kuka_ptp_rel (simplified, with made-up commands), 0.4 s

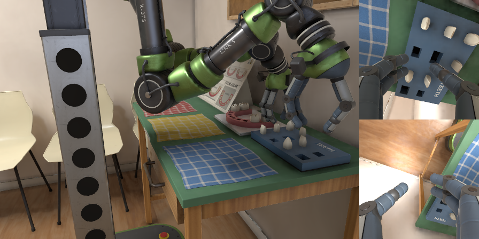R joints 43 -3 133 -14 -91 -163, 334 -496 972, 0 0 -100, -42 91 0, 35, tips 0 -26 145, 12 25 146, -12 26 146. L joints -54 25 80 -36 -85 -118, 467 -199 885, 0 -1 -100, 98 19 0, 33, tips 0 26 146, 12 -25 147, -12 -24 147. Torso joints 642. Base. Camera -52 -913 1147, 26 92 -30, 96 -28 -4

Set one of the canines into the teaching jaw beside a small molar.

R: GRIP(34.7)
L: PTP_REL {A1 -2.66, A2 4.95, A3 -9.83, A4 1.36, A5 6.59, A6 -1.90}
L: GRIP(33.3)
